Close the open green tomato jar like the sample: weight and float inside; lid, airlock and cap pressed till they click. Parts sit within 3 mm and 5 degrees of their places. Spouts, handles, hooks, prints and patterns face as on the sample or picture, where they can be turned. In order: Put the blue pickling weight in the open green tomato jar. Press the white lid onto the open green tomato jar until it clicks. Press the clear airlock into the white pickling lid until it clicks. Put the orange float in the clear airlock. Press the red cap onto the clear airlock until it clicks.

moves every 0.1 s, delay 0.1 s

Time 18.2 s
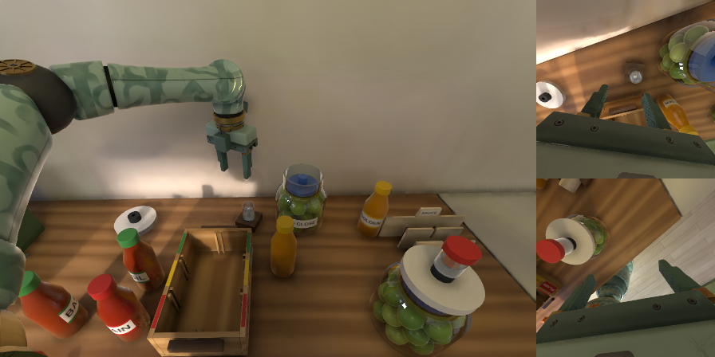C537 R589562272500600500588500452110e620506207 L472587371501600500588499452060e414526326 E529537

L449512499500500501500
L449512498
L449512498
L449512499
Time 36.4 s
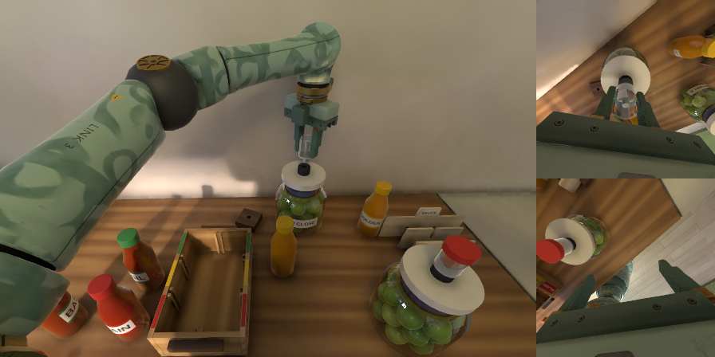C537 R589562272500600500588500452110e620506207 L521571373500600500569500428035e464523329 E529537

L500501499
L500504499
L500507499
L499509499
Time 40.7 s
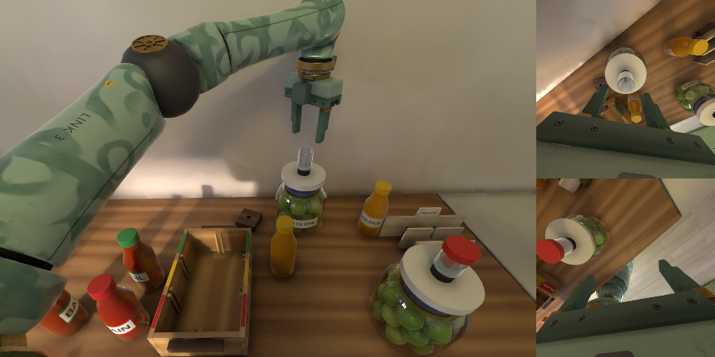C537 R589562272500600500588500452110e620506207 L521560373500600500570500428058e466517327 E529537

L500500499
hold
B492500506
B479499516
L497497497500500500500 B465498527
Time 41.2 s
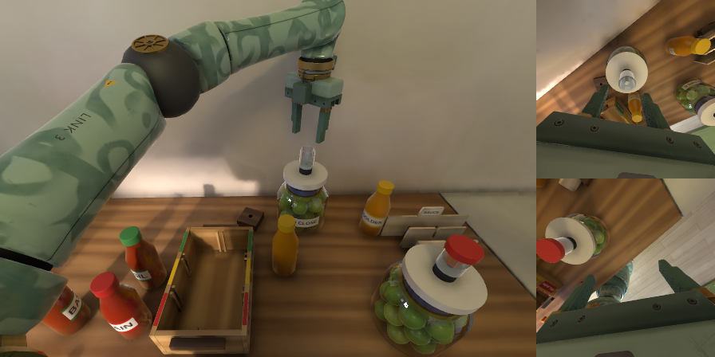C538 R589562272499600500588500452110e619506206 L521561372500600500570500428058e465517326 E529537

L497496496 B454497537
B446496542
B442496545
B442496545
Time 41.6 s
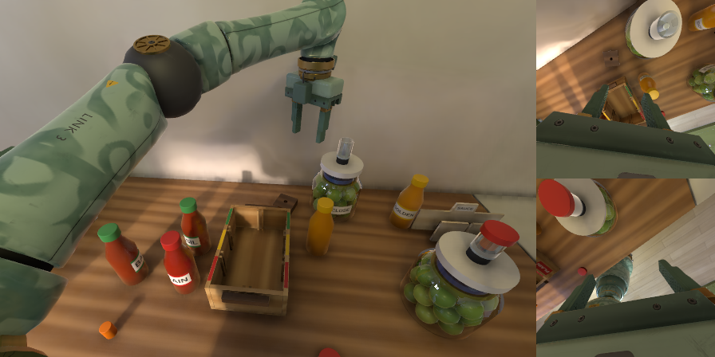C537 R589562272500600500588500452110e620506206 L521560372500600500570500428058e467517327 E529537

B447496542
B455497535
B466498527
L501501501 B481499515
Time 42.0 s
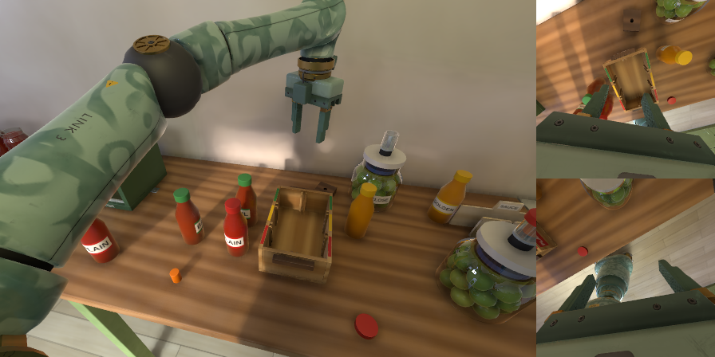C537 R589562272500600500588500452110e621506207 L521560373500600500569500428058e467517328 E529537

hold
hold
hold
hold
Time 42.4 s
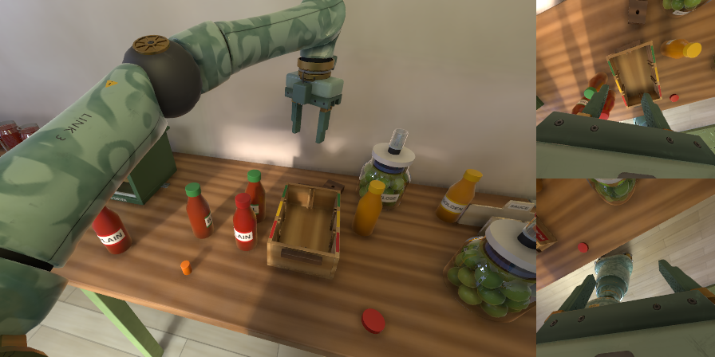C537 R589562272500600500588500452110e620506206 L521560372500600500570500428058e466517327 E529537

hold
hold
hold
L491504495500500500491
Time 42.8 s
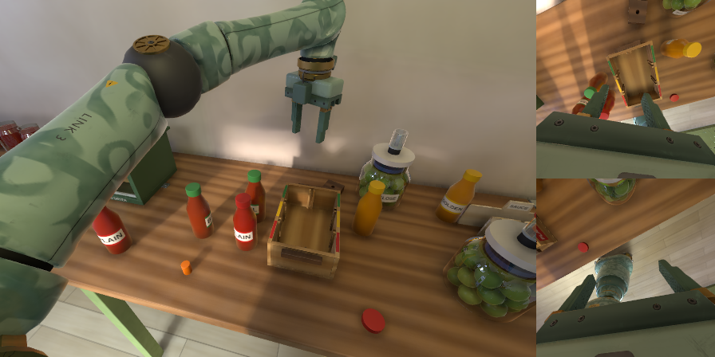C537 R589562272500600500588500452110e620506206 L521560372500600500569500428056e466517327 E529537

L480508488
L470512482
L463516478
L460519476
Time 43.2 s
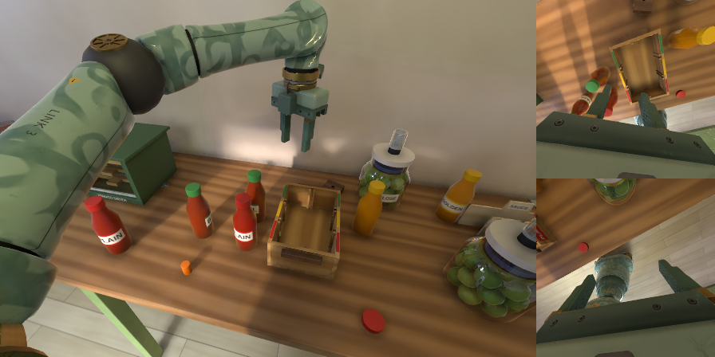C537 R589562272500600500588500452110e620506207 L507567364500600501569500428049e447518330 E529537

L459519475
L459519475
L458519475
L458520475
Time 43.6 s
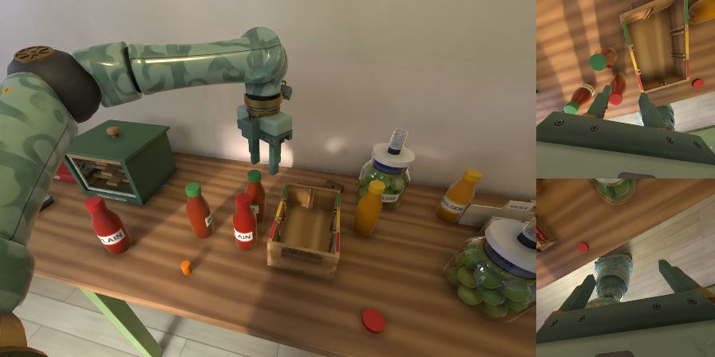C537 R589562272500600500588500452110e620506207 L492574355500600501569500428049e425522329 E529537

L458520475
L459520475
L459519475
L459519476
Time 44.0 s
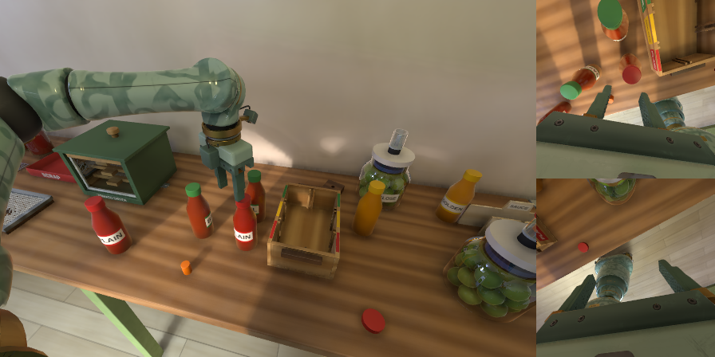C537 R589562272500600500588500452110e620506207 L474583344501600500569500428049e405528322 E529537

L458521476
L461525477
L465529479
L471535483
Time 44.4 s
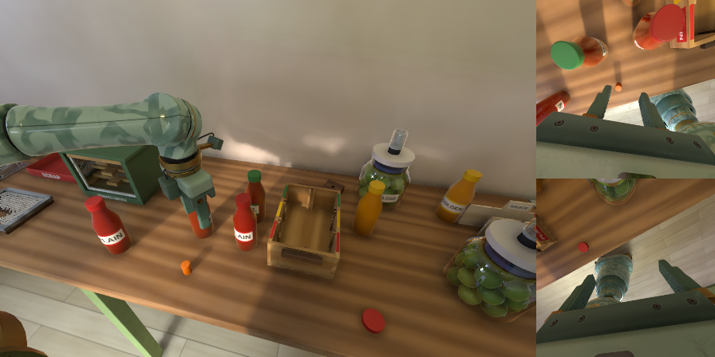C537 R589562272500600500588500452110e620506207 L456596333501600500569500428049e389536311 E529537

L478539486
L486537491
L493531495
L497523498
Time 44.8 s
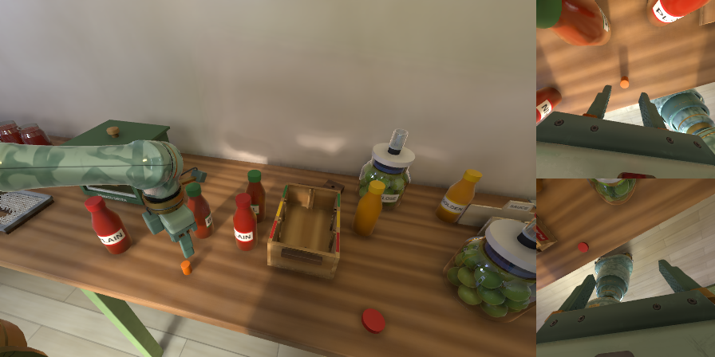C537 R589562272500600500588500452110e620506207 L451610330500600500570500428049e385541306 E529537

L499515500
L500507500
hold
hold
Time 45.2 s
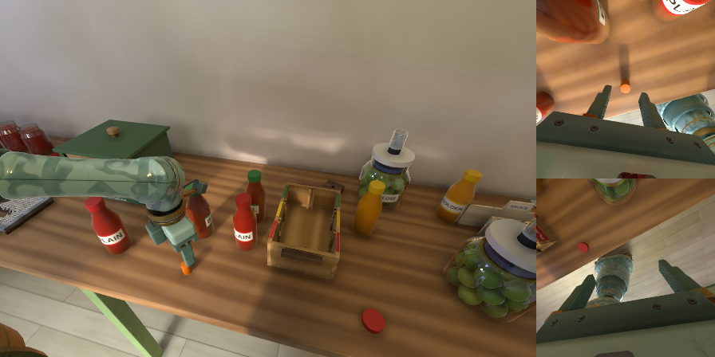C537 R589562272500600500588500452110e620506207 L450614330500600500569500428049e385542306 E529537

hold
hold
hold
L501500500
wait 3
L498509497
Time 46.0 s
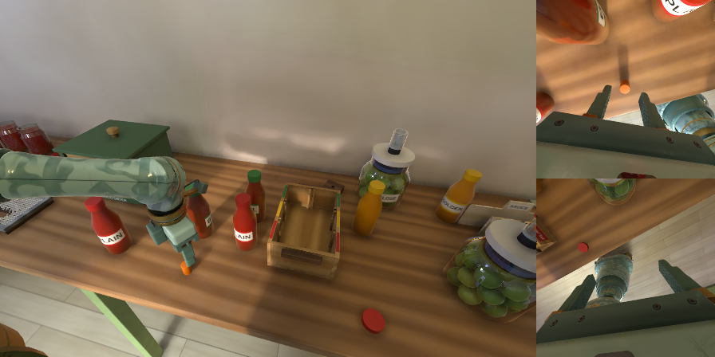C537 R589562272500600500588500452110e620506207 L451615330500600500569500428049e385542306 E529537

L496518496
L497518497
L499513498
L500508499
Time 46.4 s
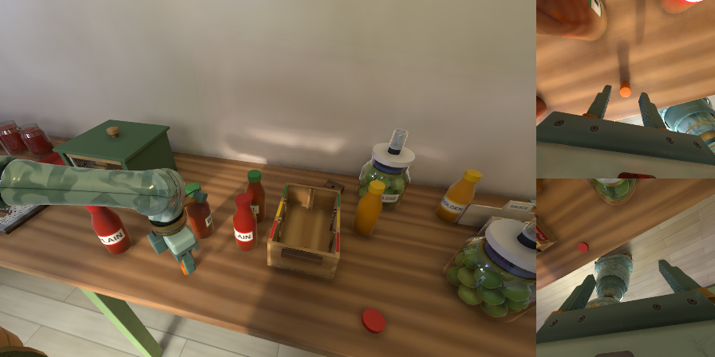C537 R589562272500600500588500452110e620506207 L450621329500600500569500428049e386543307 E529537

L500504500
hold
L500500499
L500500499500500500469
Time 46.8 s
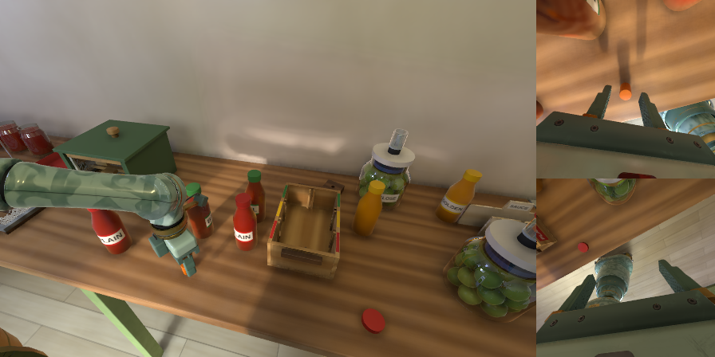C537 R589562272500600500588500452110e620506207 L450623329500600500570500428049e386543307 E529537

hold
hold
hold
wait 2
L500489499
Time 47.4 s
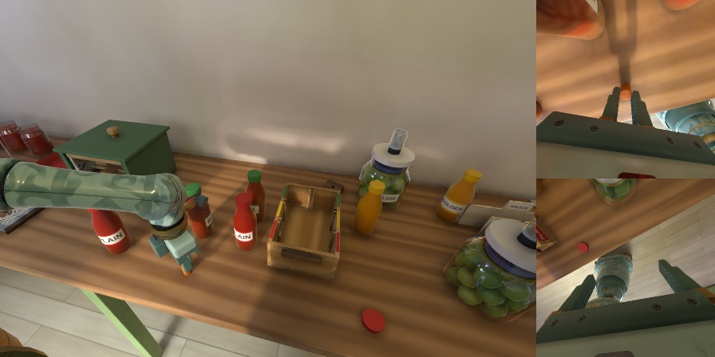C537 R589562272500600500588500452110e620506207 L450623329500600500570500428020e386543307 E529537

L502477498
L512470494
L523468488e511490513
L531469485e518486520
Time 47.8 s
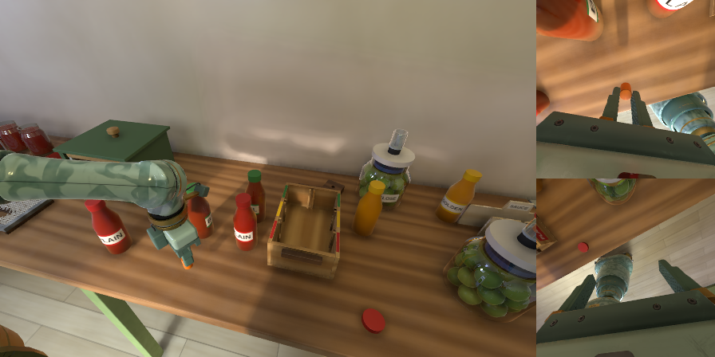C537 R589562272500600500588500452110e620506207 L455611326500600500569500428020e387541308 E529537

L535471483
L535472482500500500500
L533474483
L529477485
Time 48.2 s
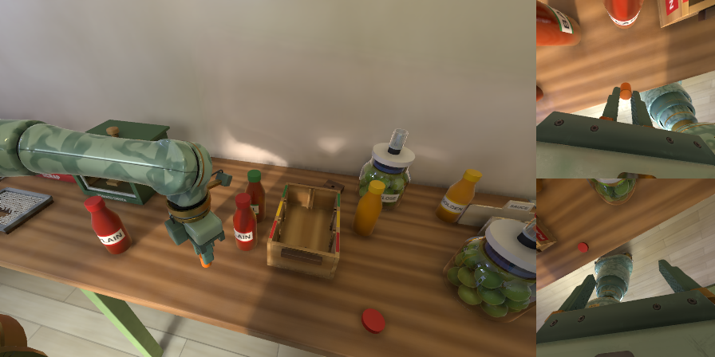C537 R589562272500600500588500452110e620506207 L470598319500600501570501428020e399534318 E529537

L524482487
L516487491
L510491495
L505496497
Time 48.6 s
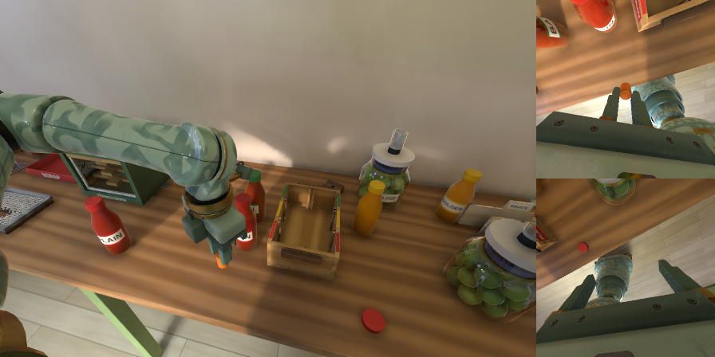C537 R589562272500600500588500452110e620506207 L478592315500600500570500428020e407528323 E529537

hold
hold
hold
B501501497
B504505489
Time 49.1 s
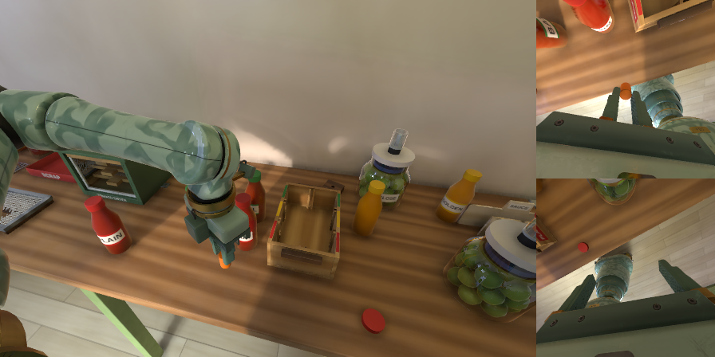C537 R589562272500600500588500452110e620506207 L478592315500600500570500428020e407528323 E529537

B508510476
B512515463
B515519453
B518522444
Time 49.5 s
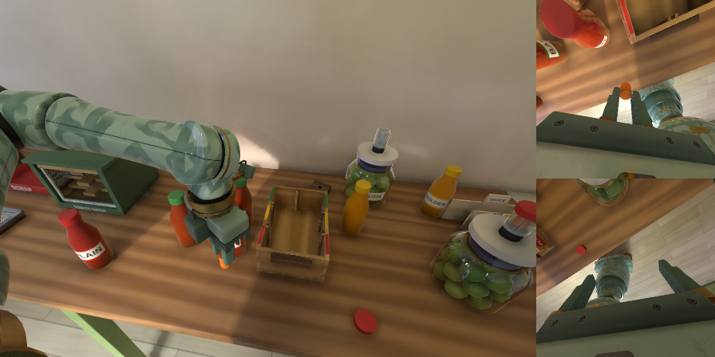C537 R589562272500600500588500452110e620506207 L478592315500600500569500428020e407528323 E529537

B522525436
B524528430
B525529426
B525529425
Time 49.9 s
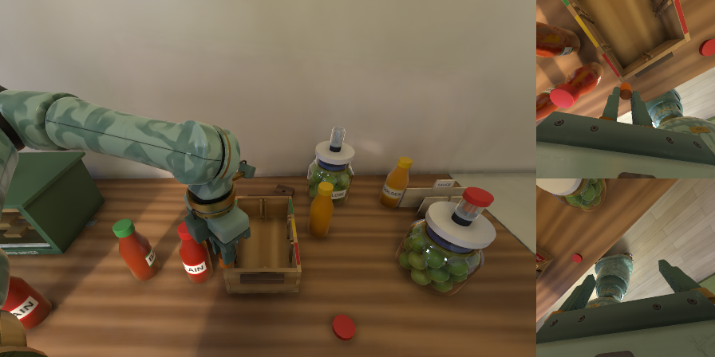C537 R589562272500600500588500452110e620506206 L478592315500600500569500428020e408528323 E529537

B525529425
B524528429
B522526435
B520523442
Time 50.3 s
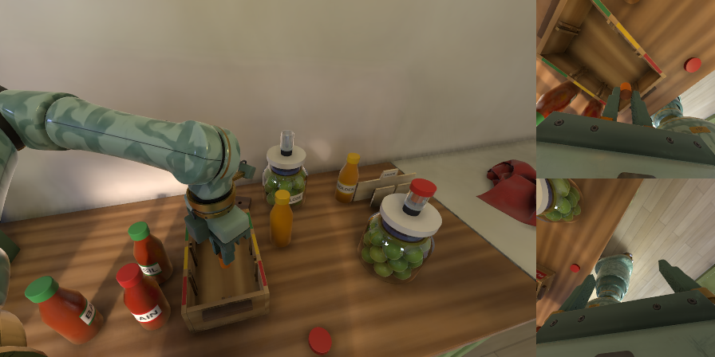C537 R589562272500600500588500452110e620506206 L478592315500600500569500428020e407528323 E529537

B517520450
B513516460
B509511472
B505506485
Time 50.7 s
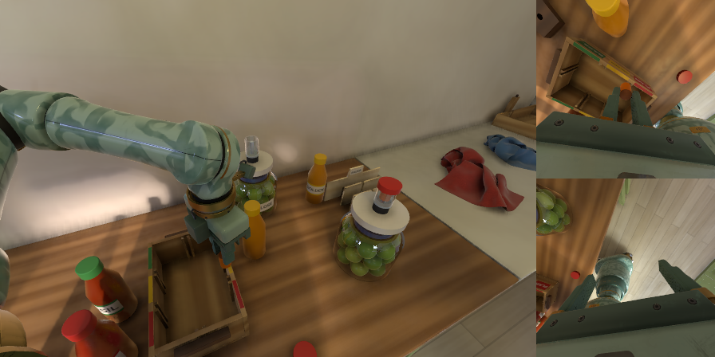C537 R589562272500600500588500452110e621506207 L478592315500600500569500428020e407528322 E529537

hold
hold
hold
hold
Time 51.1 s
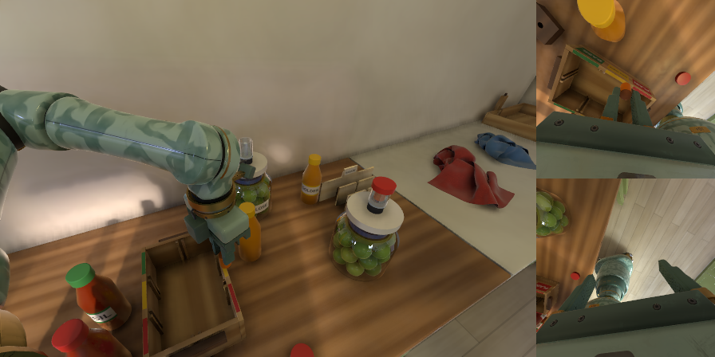C537 R589562272500600500588500452110e620506207 L478592315500600500569500428020e407528323 E529537

hold
E495505
E480520
E466534
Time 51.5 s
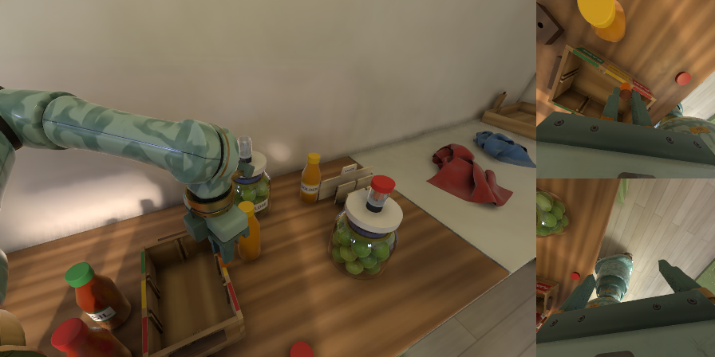C539 R588561275500600500589500454110e621506210 L476592315500600500571500430020e405528321 E527539

E464536
hold
hold
hold
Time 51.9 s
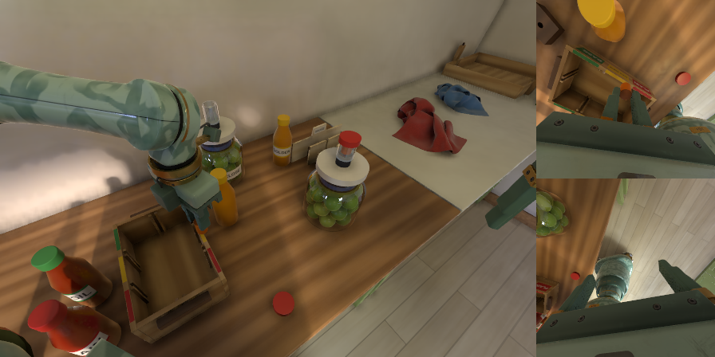C546 R582559287500600500594500465110e622503226 L466589313500600500579500439020e395525311 E520546

hold
hold
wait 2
L500487501
L500474503
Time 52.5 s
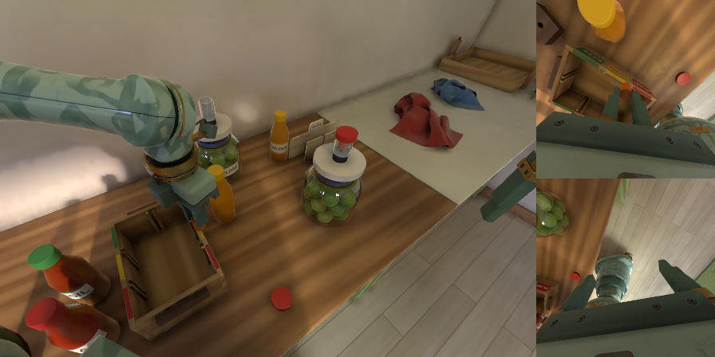C546 R582559287500600500594500466110e622503227 L466585313500600500579500439020e394524310 E520546

L499465512
L498461524
L498466536
L498475545
